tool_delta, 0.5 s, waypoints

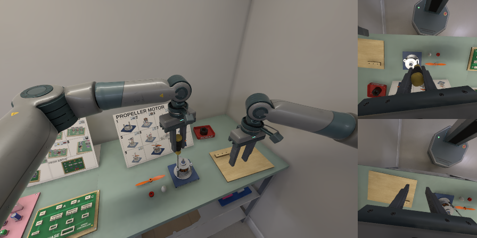R 250 478 384, 0 100 0, -93 0 -36, 56. L -4 431 415, -1 100 0, -85 -1 -52, 29. Base. Camera 666, 0 57 82, 100 0 0

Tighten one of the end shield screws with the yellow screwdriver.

R500500500500500500500 L498499500500501353490 B500500500
